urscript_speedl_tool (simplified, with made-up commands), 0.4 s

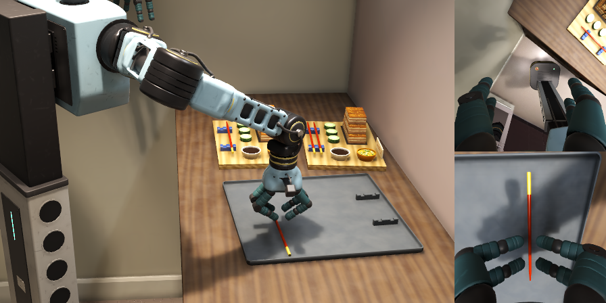R 128 755 1260, 0 100 0, -99 0 -14, 14, tips 19 -15 109, 19 15 109, -19 15 109, -19 -15 109. L -264 454 1899, 0 100 0, 65 0 -76, 112, tips 19 66 131, 19 -66 131, -19 -66 131, -19 66 131. Base. Camera 789, 1 43 90, 100 -2 0

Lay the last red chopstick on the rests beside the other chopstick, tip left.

right: speedl(in_tool([0.001, -0.001, 0.019, 0.00, 0.00, 0.00]), a=5)
right: rq_move(223)
right: set_thumb([0.000, 0.000, 0.000])
right: set_index([0.000, 0.000, 0.000])
right: set_middle([0.000, 0.000, 0.000])
right: set_ring([0.000, 0.000, 0.000])
left: speedl(in_tool([0.000, 0.000, 0.000, 0.00, 0.00, 0.00]), a=5)
left: rq_move(0)
left: set_thumb([0.000, 0.000, 0.000])
left: set_index([0.000, 0.000, 0.000])
left: set_middle([0.000, 0.000, 0.000])
left: set_ring([0.000, 0.000, 0.000])
set_base([0.000, 0.000, 0.000])
